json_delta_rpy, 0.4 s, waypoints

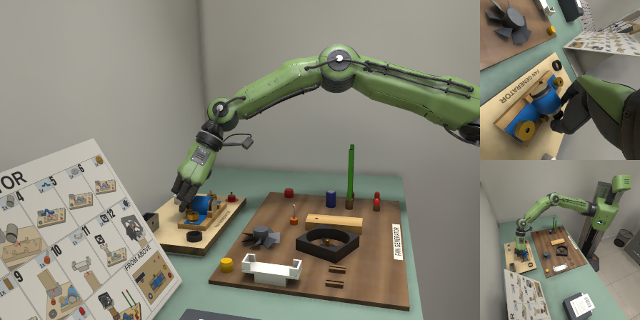R 585 -594 59, 18 -44 -88, 78 61 -15, 19, tips 15 23 124, 15 71 126, 6 43 72, -10 40 65. Base. Camera 1062 276 428, -57 -78 -27, -80 60 -3

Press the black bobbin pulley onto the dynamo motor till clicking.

{"arm": {"position": {"x": 1.8, "y": -1.2, "z": 13.7}, "rotation": {"roll": 0.1, "pitch": 0.0, "yaw": 0.1}, "thumb": {"thumb_x": -0.2, "thumb_y": -0.5, "thumb_z": 0.0}, "index": {"index_x": 0.0, "index_y": 0.3, "index_z": -0.1}, "middle": {"middle_x": 0.0, "middle_y": 0.0, "middle_z": 2.0}, "ring": {"ring_x": 0.0, "ring_y": 0.0, "ring_z": 1.0}}, "base": {"forward": 0.1, "left": 0.0, "turn_left": 0.0}}
